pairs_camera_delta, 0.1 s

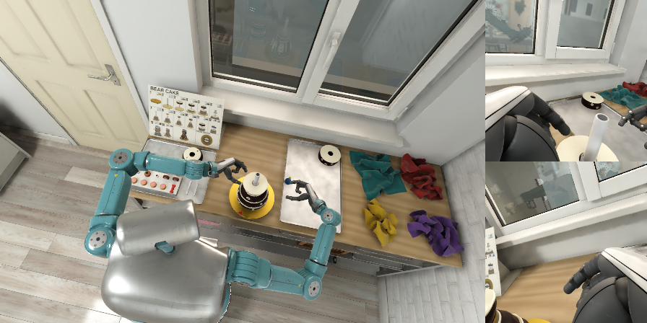R 226 134 1179, -86 -3 50, 31 -81 49, 42, tips 15 8 125, 15 85 126, 6 44 74. L -4 63 1098, 67 60 44, -42 79 -44, 32, tips 15 -15 124, 15 -79 125, 6 -44 74. Base. Camera 1263, 7 -49 -87

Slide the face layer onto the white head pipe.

R: position x=+0 y=+0 z=+0 grip=+1 thumb thumb_x=+0 thumb_y=+0 thumb_z=+0 index index_x=+0 index_y=+0 index_z=+0 middle middle_x=+0 middle_y=+0 middle_z=+0 | L: position x=+0 y=+0 z=+0 grip=+1 thumb thumb_x=+0 thumb_y=+0 thumb_z=+1 index index_x=+0 index_y=+0 index_z=+0 middle middle_x=+0 middle_y=+0 middle_z=-1 | base forward=-2 left=-6 turn_left=+0.4
